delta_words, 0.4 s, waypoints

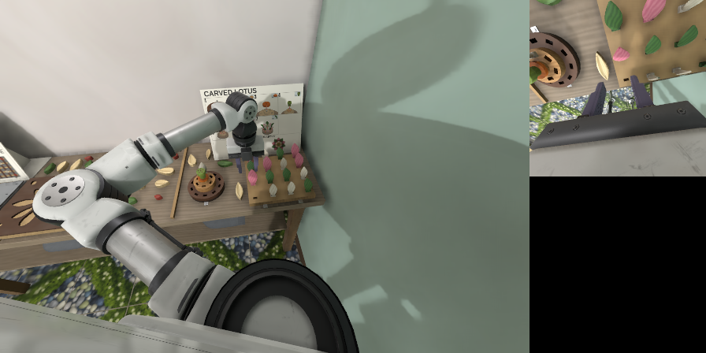R -59 453 428, 0 100 -1, 99 0 15, 44. Base. Camera 1389, 0 76 65, 100 0 0

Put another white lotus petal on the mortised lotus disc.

R right 86 down 48 near 29 tipaway 0 B500500500
